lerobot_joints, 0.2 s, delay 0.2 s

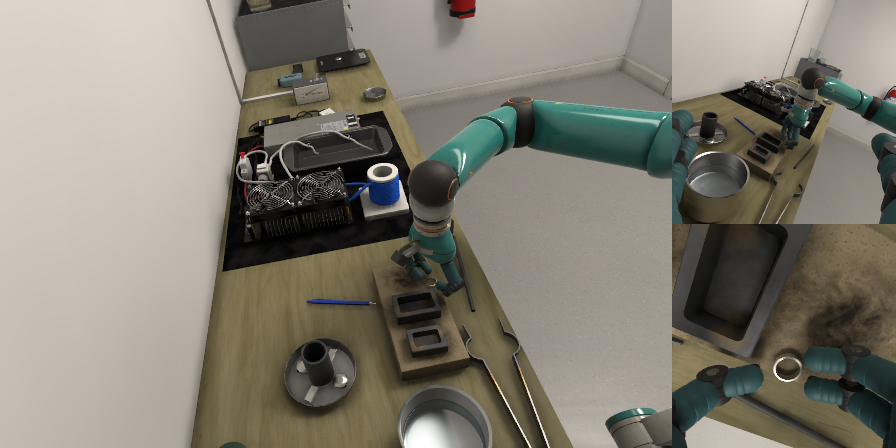R joints 70 76 -32 110 -97 100 -73, 487 -315 42, 0 -1 -100, 49 -87 1, 26, tips 0 -22 129, 12 21 130, -12 21 131. L joints 48 50 12 138 -86 53 -82, 431 86 290, 35 -93 -7, -89 -35 28, 126, tips 0 75 145, 12 -74 147, -12 -74 147. Torso joints 345. Camera 634 176 663, 1 -75 -66, -98 11 -15
{"right_j1.pos": 70.1, "right_j2.pos": 76.3, "right_j3.pos": -31.7, "right_j4.pos": 109.6, "right_j5.pos": -97.1, "right_j6.pos": 99.6, "right_j7.pos": -73.0, "right_grip.pos": 21, "right_thumb_x.pos": 0.0, "right_thumb_y.pos": -22.3, "right_thumb_z.pos": 129.4, "right_index_x.pos": 11.5, "right_index_y.pos": 21.0, "right_index_z.pos": 130.2, "right_middle_x.pos": -11.5, "right_middle_y.pos": 20.8, "right_middle_z.pos": 130.9, "left_j1.pos": 47.7, "left_j2.pos": 50.5, "left_j3.pos": 11.6, "left_j4.pos": 138.5, "left_j5.pos": -86.4, "left_j6.pos": 53.5, "left_j7.pos": -82.1, "left_grip.pos": 100, "left_thumb_x.pos": 0.0, "left_thumb_y.pos": 75.2, "left_thumb_z.pos": 145.4, "left_index_x.pos": 11.5, "left_index_y.pos": -74.1, "left_index_z.pos": 146.5, "left_middle_x.pos": -11.5, "left_middle_y.pos": -74.1, "left_middle_z.pos": 146.5, "t1.pos": 345.4}

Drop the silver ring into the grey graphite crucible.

{"right_j1.pos": 69.1, "right_j2.pos": 75.9, "right_j3.pos": -32.2, "right_j4.pos": 109.6, "right_j5.pos": -98.2, "right_j6.pos": 98.4, "right_j7.pos": -73.2, "right_grip.pos": 21, "right_thumb_x.pos": 0.0, "right_thumb_y.pos": -21.6, "right_thumb_z.pos": 128.7, "right_index_x.pos": 11.5, "right_index_y.pos": 21.2, "right_index_z.pos": 130.2, "right_middle_x.pos": -11.5, "right_middle_y.pos": 21.6, "right_middle_z.pos": 130.2, "left_j1.pos": 47.7, "left_j2.pos": 50.5, "left_j3.pos": 11.7, "left_j4.pos": 138.5, "left_j5.pos": -86.4, "left_j6.pos": 53.5, "left_j7.pos": -82.1, "left_grip.pos": 100, "left_thumb_x.pos": 0.0, "left_thumb_y.pos": 75.2, "left_thumb_z.pos": 145.4, "left_index_x.pos": 11.5, "left_index_y.pos": -74.1, "left_index_z.pos": 146.5, "left_middle_x.pos": -11.5, "left_middle_y.pos": -74.1, "left_middle_z.pos": 146.5, "t1.pos": 345.5}
